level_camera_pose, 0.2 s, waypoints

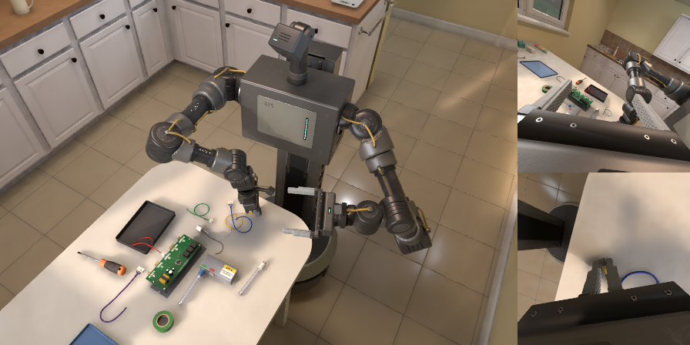R -3 1218 854, 26 97 0, 0 0 -100, 12. L 86 882 622, -98 7 17, 15 -21 96, 110. Base. Camera 1232, 0 76 65, 100 0 0
R499804464526597500500500400012 L521721406402507517515479596110 B500500500

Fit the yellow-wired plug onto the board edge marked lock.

R505804469526597500501500400000
